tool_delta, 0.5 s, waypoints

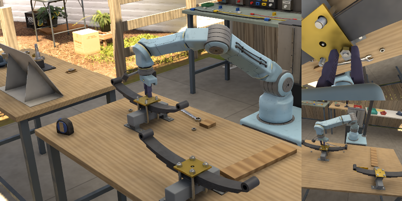R -65 700 1844, 0 100 0, -38 0 92, 25. Camera 824, -3 37 93, 100 7 0

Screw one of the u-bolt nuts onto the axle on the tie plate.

R510494500500500373500
